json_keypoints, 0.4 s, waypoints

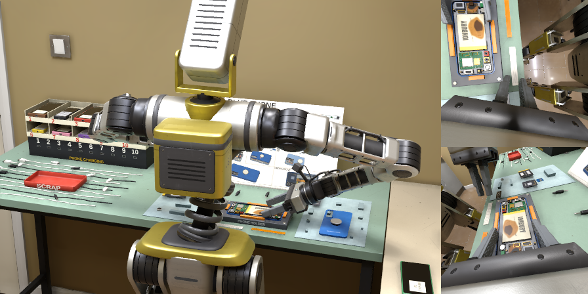R 290 -130 37, 0 89 -46, 100 0 0, 72. L 214 19 55, -13 -39 -91, -94 33 -1, 21. Base. Camera -1453 -405 871, 91 22 -34, 24 -97 1
{"right": {"points": [290.3, -236.6, 93.0, 244.1, -130.3, 37.4, 336.3, -130.1, 37.5]}, "left": {"points": [230.0, 65.4, 164.1, 194.8, 25.5, 54.6, 233.2, 11.9, 54.8]}, "base": [0.0, 0.0, 0.000]}

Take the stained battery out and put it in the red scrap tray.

{"right": {"points": [288.6, -238.0, 80.2, 242.8, -134.0, 20.0, 335.1, -134.4, 19.8]}, "left": {"points": [267.5, 1.9, 190.5, 218.4, 13.3, 74.4, 270.9, -48.0, 74.2]}, "base": [-0.1, 0.0, 0.000]}
